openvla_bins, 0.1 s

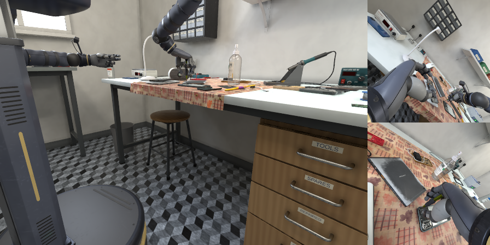R 13 -253 972, 15 93 33, 96 -21 16, 23, tips 15 28 124, 24 66 125, 6 66 125, -10 41 65, -21 39 59. L -383 -367 1048, 97 7 -23, -24 28 -93, 35, tips 15 -22 124, 24 -72 125, 6 -72 125, -10 -40 66, -22 -39 59. Base. Camera 856, 0 -96 -29

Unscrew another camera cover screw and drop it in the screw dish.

128 128 128 128 144 132 60 128 128 128 128 128 128 128 128 128 128 128 128 128 128 128 128 128 128 128 128 128 92 128 128 128 128 128 128 128 128 128 128 128 128 128 128 128 128 128 128
